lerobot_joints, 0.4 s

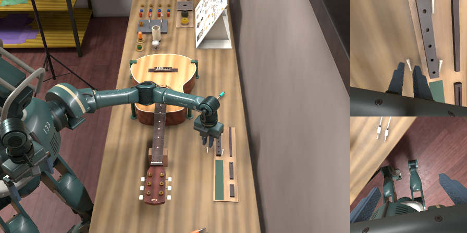R joints 155 34 -111 99 -36 101 -119, 324 -139 1152, 0 0 -100, 0 -100 0, 110. L joints 62 62 -43 67 -111 104 94, 485 530 841, -1 0 -100, 99 11 -1, 17. Torso joints 271. Base. Camera 1122 -474 2132, -45 56 -69, 79 61 -2
{"right_j1.pos": 154.7, "right_j2.pos": 34.1, "right_j3.pos": -110.8, "right_j4.pos": 99.2, "right_j5.pos": -36.2, "right_j6.pos": 101.3, "right_j7.pos": -119.4, "right_grip.pos": 100, "left_j1.pos": 61.6, "left_j2.pos": 62.2, "left_j3.pos": -43.4, "left_j4.pos": 67.4, "left_j5.pos": -110.7, "left_j6.pos": 104.1, "left_j7.pos": 93.9, "left_grip.pos": 16, "t1.pos": 271.3, "forward.pos": 0.0, "left.pos": 0.0, "turn_left.pos": 0.0}

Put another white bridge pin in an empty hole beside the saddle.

{"right_j1.pos": 154.7, "right_j2.pos": 34.1, "right_j3.pos": -110.8, "right_j4.pos": 99.2, "right_j5.pos": -36.2, "right_j6.pos": 101.3, "right_j7.pos": -119.4, "right_grip.pos": 100, "left_j1.pos": 59.9, "left_j2.pos": 61.8, "left_j3.pos": -41.5, "left_j4.pos": 67.2, "left_j5.pos": -111.9, "left_j6.pos": 104.0, "left_j7.pos": 120.8, "left_grip.pos": 16, "t1.pos": 271.3, "forward.pos": 0.0, "left.pos": 0.0, "turn_left.pos": 0.0}
